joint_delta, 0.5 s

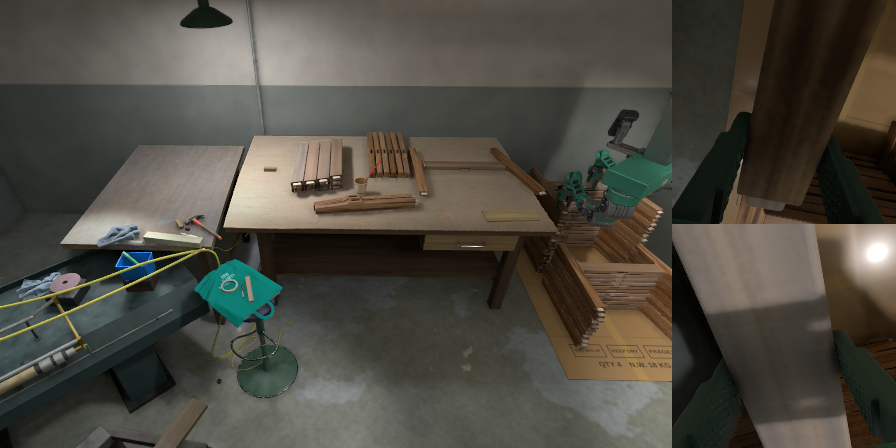R joints 42 40 26 22 146 107 49, 476 -665 549, 0 -1 -100, -82 58 0, 72. L joints -48 37 22 33 37 -112 49, 422 -231 545, 0 0 -100, -58 -81 0, 49. Torso joints 12. Base. Camera -589 2265 2122, 66 -44 -60, -56 -83 0

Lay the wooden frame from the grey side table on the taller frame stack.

R501504489498509491504526 L500508487493492515492527 T499 B500500500
